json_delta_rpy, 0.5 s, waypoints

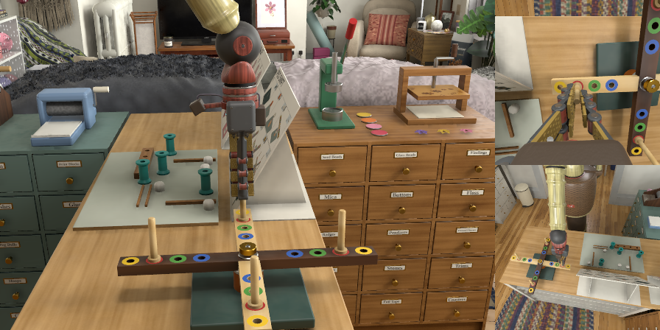R 681 31 136, 1 -7 -100, 2 -100 7, 8. Base. Camera 659 -956 574, 3 93 -37, 100 -4 -1

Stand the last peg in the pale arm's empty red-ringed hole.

{"arm": {"position": {"x": -1.0, "y": -4.8, "z": 9.6}, "rotation": {"roll": 3.6, "pitch": 0.2, "yaw": 0.1}, "grip": 0.18}, "base": {"forward": 0.7, "left": -0.7, "turn_left": 0.0}}
